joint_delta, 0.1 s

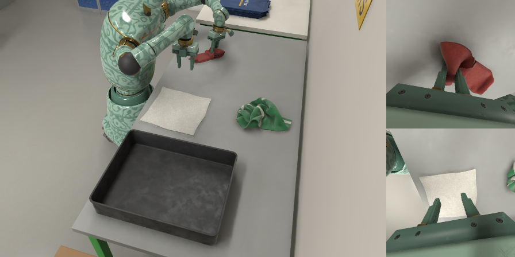R joints 155 56 -102 114 -104 129 -78, 458 -261 201, 0 0 -100, 100 0 0, 49. L joints 116 50 -90 114 -108 104 4, 499 181 25, -10 -17 -98, -45 -87 20, 20. Torso joints 122. Base. Camera 815 -1437 1063, -18 67 -72, 96 27 1

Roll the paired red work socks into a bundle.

R500500500499500500500500 L502505499500497501495494
